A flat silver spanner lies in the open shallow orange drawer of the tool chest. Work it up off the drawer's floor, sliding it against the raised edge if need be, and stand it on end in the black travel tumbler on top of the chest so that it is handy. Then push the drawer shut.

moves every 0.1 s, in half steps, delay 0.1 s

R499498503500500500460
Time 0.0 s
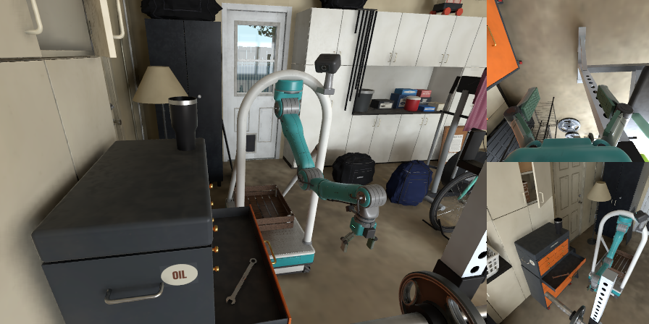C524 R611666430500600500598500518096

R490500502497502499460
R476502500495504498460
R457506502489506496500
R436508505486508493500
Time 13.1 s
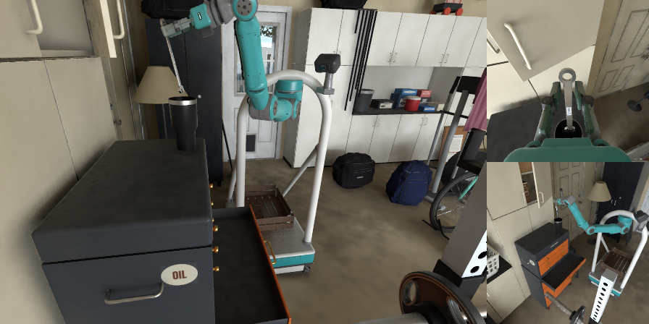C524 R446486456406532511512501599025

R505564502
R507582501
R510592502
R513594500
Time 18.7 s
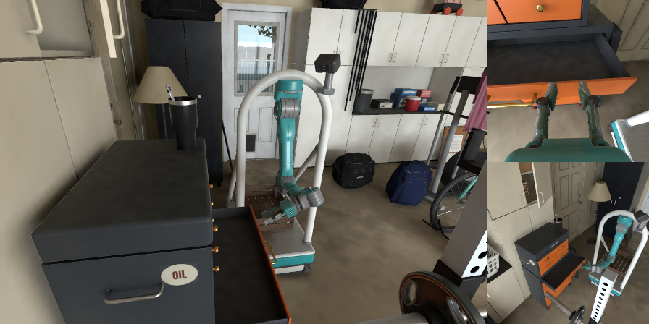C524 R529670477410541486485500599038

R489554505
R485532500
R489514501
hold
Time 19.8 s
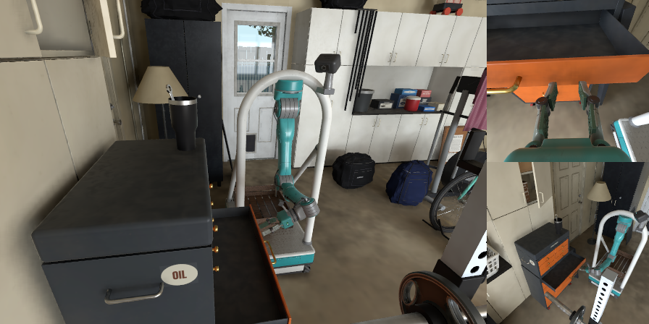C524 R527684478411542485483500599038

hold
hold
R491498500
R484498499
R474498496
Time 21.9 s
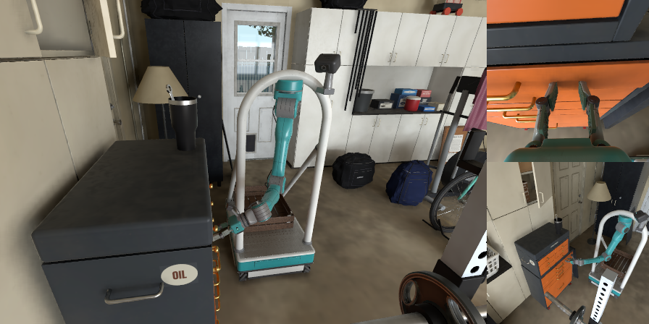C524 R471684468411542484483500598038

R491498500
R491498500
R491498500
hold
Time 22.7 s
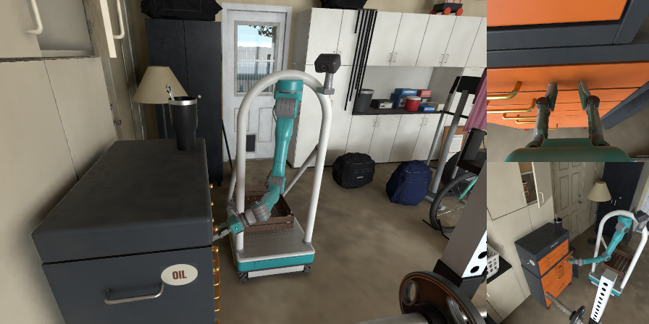C524 R472683468411542484483500598038

R575484514500500500540
R577482515500500500540
R570482514500500500540
R554488512500500500540
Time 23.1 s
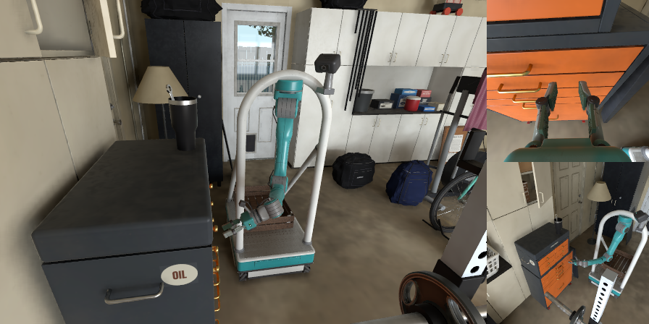C524 R487680470411542484482500598038

R536492507500502500540
R518494505500502500540
R506496504500500500529
R501498502
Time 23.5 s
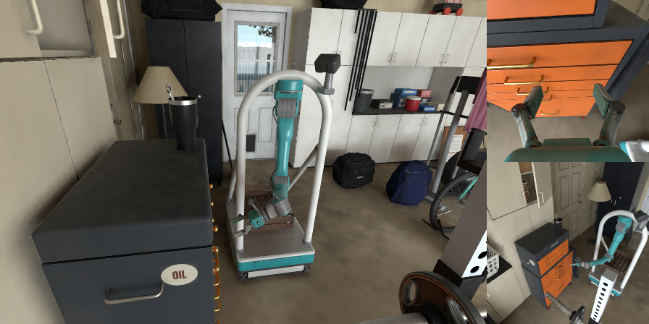C524 R494679472411542484483501598094

hold
hold
hold
hold
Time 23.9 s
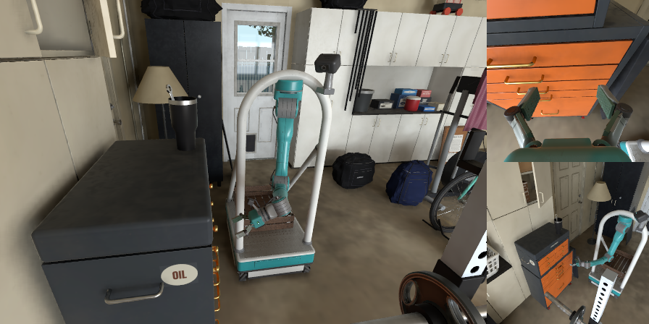C524 R494679471411542484482500598095

hold
hold
hold
hold
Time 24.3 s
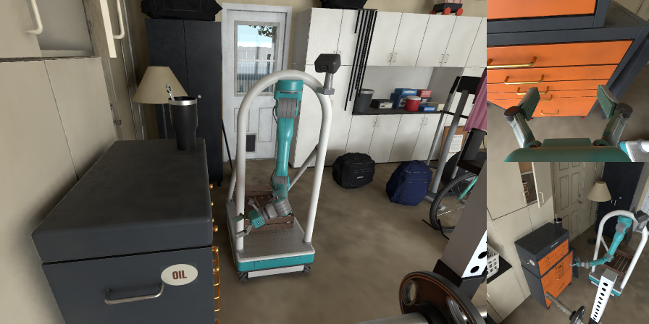C524 R494679471411542484482500598095

done
